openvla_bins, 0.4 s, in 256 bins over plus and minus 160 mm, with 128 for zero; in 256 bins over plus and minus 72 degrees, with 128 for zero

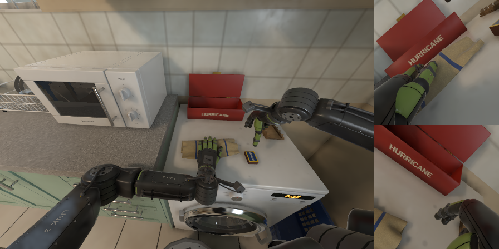R 263 36 507, -1 77 63, 14 -63 77, 92, tips 15 -7 124, 24 100 126, 7 101 126, -10 40 66, -22 39 60. L 105 167 579, 9 38 92, -17 92 -36, 30, tips 56 -104 74, 27 -145 95, 4 -153 102, -17 -145 98, -40 -123 84. Base. Camera 1307, 0 -77 -64

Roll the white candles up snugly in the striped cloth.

128 128 128 128 128 128 245 128 128 128 128 128 128 128 128 128 128 128 128 128 128 128 129 126 128 128 128 128 78 128 128 128 128 128 129 128 128 128 128 128 128 128 128 128 128 128 128
